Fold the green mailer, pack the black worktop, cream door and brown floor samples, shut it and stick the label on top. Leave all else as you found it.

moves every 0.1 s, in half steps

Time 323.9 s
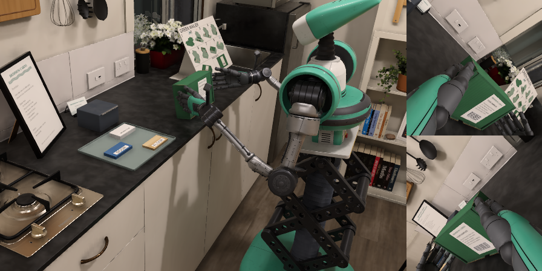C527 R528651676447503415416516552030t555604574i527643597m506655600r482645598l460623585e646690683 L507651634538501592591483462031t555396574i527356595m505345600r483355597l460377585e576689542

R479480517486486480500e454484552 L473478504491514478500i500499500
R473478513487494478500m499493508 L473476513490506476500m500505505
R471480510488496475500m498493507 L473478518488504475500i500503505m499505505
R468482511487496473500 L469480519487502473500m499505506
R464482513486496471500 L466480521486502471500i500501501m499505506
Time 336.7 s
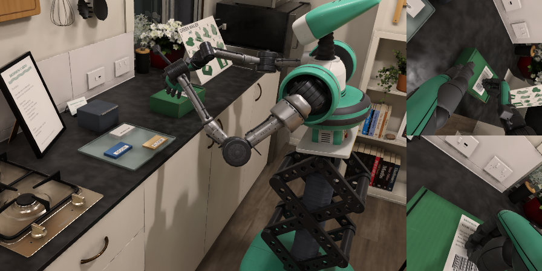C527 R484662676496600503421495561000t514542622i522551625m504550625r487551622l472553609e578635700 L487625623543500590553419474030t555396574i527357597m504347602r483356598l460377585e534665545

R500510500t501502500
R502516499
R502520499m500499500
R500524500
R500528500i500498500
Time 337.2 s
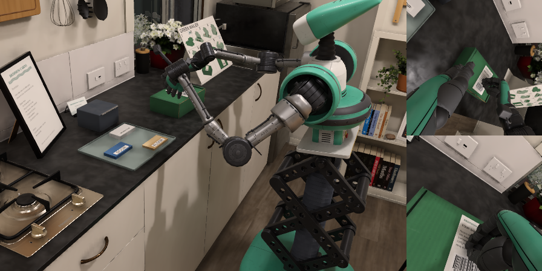C527 R483663676495600503421494561000t514542623i521550625m504550625r487551622l472553609e578635700 L488625623543500590553419474030t555396574i527357597m504347602r483356598l460377585e534665545

R502530499
Rt502513495i500493497m500496498
R500532500t504525489i499487494m501493497
Rt505530485i498483492m501492496
R500532496t505528485i496486493
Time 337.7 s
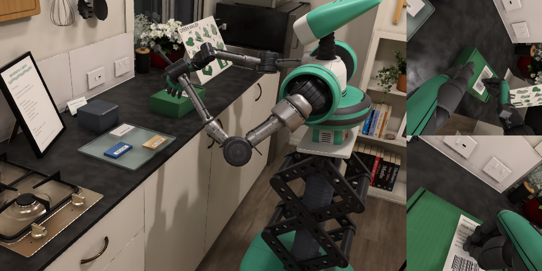C527 R483663676494600503421493561000t514548621i524546624m504549624r487551622l472553609e578636700 L488625623544500590553419474030t555396574i527357597m504347602r483356598l460377585e534665545

Rt505524487
Ri497486493
R503532501t506523487
hold
hold
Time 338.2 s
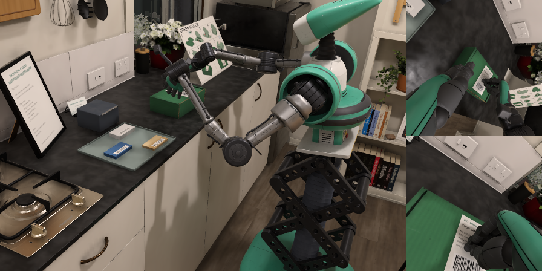C527 R483663676494600503421493561000t514549621i522546624m504549624r487551622l472553609e578636700 L488625623543500590553419474030t555396574i527357597m504347602r483356598l460377585e534665545

R498498501t504516492i498491496m500494498
R502492499t502508496i499495498m500497499
R511482495t501499499i499500500m500499500
R523476489t500493501i499503501m500500501
R538480481t500495501
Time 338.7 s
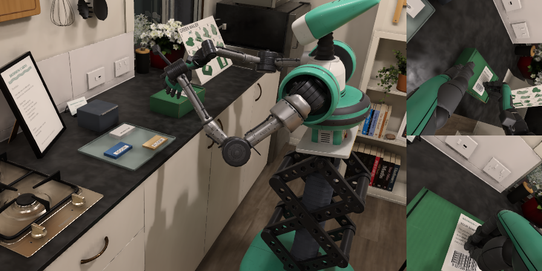C527 R485660675496600503421495561000t513547621i523548625m503550625r487551622l472553609e578635700 L487625623543500590553419474030t555396574i527357597m504347602r483356598l460377585e534665545

R542496477t500496501
R530514483i501502501
R514524493m500501500
R504520498t500496501
Rt499496500
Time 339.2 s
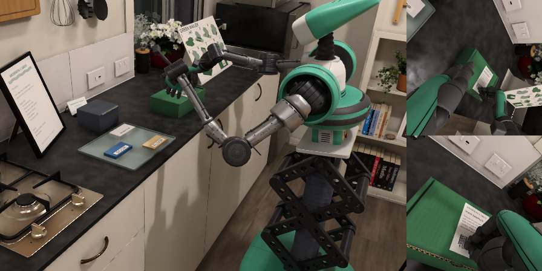C527 R492662671496600503421495561000t513546621i523550625m503550625r487551622l472553609e580638702 L487625623543500590553419474030t555396574i527357597m504347602r483356598l460377585e534665545

hold
hold
L500500500
R500506500
R502512499
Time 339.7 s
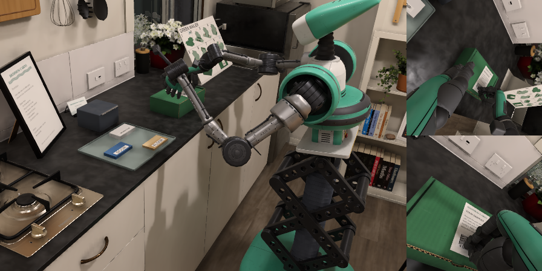C527 R492663671496600503421495561000t513543621i523550626m503551626r487551622l472553609e580638702 L487625623543500590553419474030t555396574i527357597m504347602r483356598l460377585e534665545

R502514499t500500501
R502520499
R502524499t499500501m500499500
R502526499i499500500
R502528499t499500500
R502530499
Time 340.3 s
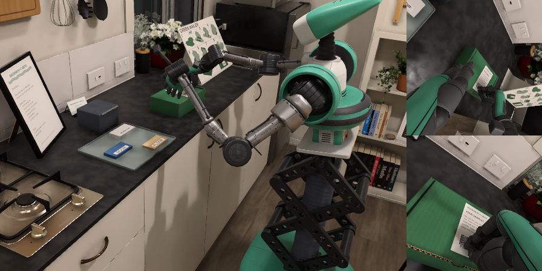C527 R492663671494600503421493561000t512543622i523550626m503550625r487551622l472553609e581639702 L488625622543500590553419474030t555396574i527357597m504347602r483356598l460377585e534665545

R502532499
Ri500499500
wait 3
R498492501
R500478500
R500458500i499498499
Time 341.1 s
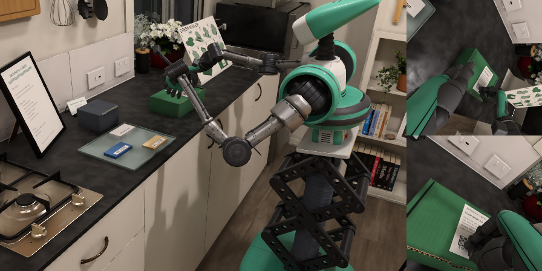C527 R491662671496600503421495561000t512543622i523550626m503550626r487551622l472553609e580638702 L487625623543500590553419474030t555396574i527357597m504347602r483356598l460377585e534665545

R502450499
R502460499
hold
hold
Rm501499499
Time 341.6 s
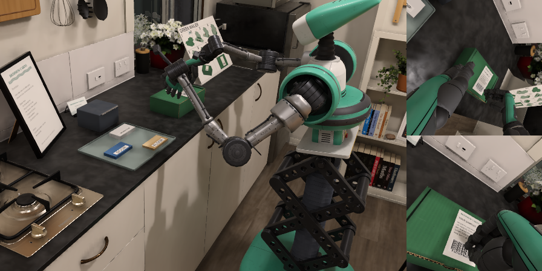C527 R492654671496600503421495561000t512543622i522549625m503551626r487551622l472553609e579635701 L487625623543500590553419474030t555396574i527357597m504347602r483356598l460377585e534665545

hold
Ri499498499
R505486502t499496502i501503501m500503501r499505502l499504501
R510460506t499478504i502522504m499520504r499521505l496519503
R520446517500494500500t497457503i501545502m498546502r499543503l498540498
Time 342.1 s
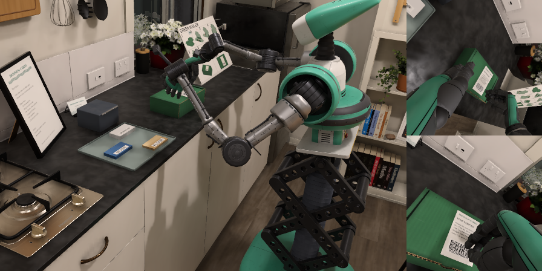C527 R492652671496600503421495561000t512541622i522551626m503553626r487554623l471555610e579633702 L487625623543500590553419474030t555396574i527357597m504347602r483356598l460377585e534665545

R533452531501484502500t501452499i500545500m501549499r501545499l500540494
R546468544500474504500t502466497i498531497l503530491e551500562
R552482550500466504500t503481497i498517496m502516497l503514494e566508570
R553490554499462503500r500508497l502507496
R553494554499462503500t501497499m500502499r500505498l501503498
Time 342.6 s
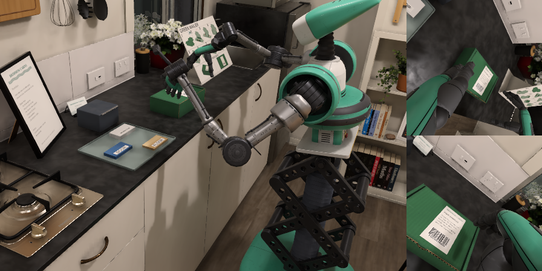C527 R503642682492600502409492540096t513488623i522604625m504606626r487603623l472603603e592634716 L487625623544500590553419474030t555396574i527357597m504347602r483356598l460377585e534665545

R553494554500462504500t501500500
R553492554502462504500t501500500
R553492554502462504500
R553492554500462504500
R550494551500464504500t501500500i499501500
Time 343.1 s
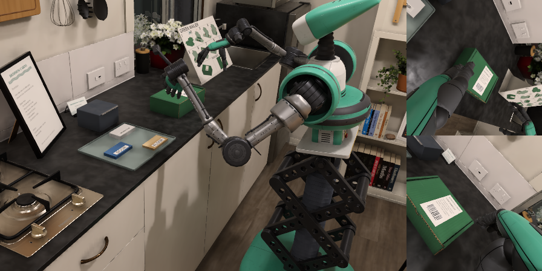C527 R516641695487599501401487510096t514487623i522605624m504606625r487607621l473601604e614637728 L487625623544500590553419474030t555396574i527357597m504347602r483356598l460377585e534665545

R544494543499468503500
R530496530498478501500
R514498515
R502498504500498500500
hold
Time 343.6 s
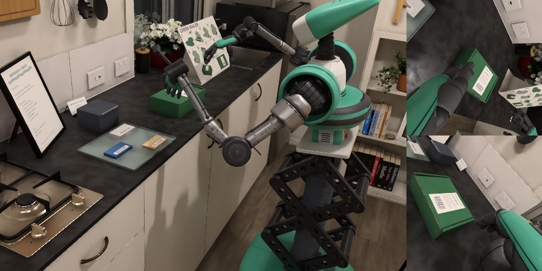C527 R524639703485599498402485491096t515487623i521604625m504606625r487607621l472602604e624637731 L487625623543500590553419474030t555396574i527357597m504347602r483356598l460377585e534665545

hold
hold
hold
hold
R500500500
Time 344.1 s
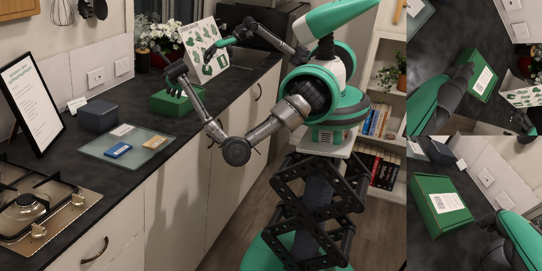C527 R524639703485599499402485491096t515487623i521604625m504606625r487607621l472602604e623637731 L487625623543500590553419474030t555396574i527357597m504347602r483356598l460377585e534665545

hold
hold
hold
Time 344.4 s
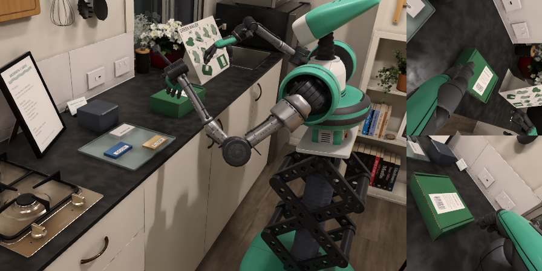C527 R524639703485599499402485490096t515487623i521604625m504606625r487607621l472602603e623637731 L487625623543500590553419474030t555396574i527357597m504347602r483356598l460377585e534665545

hold
hold
hold
hold
hold
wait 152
done
